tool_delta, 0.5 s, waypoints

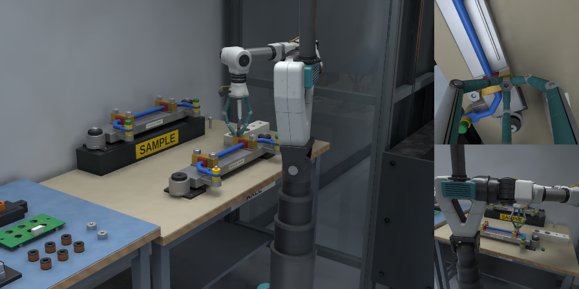R 82 712 2270, 0 100 0, -7 0 100, 18, tips 0 -16 199, 13 8 199, -13 8 199. Base. Camera 1648, 0 32 95, 100 0 0

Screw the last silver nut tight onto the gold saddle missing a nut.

R500501499500500641485t500513496i485491494m515491494 B500500500
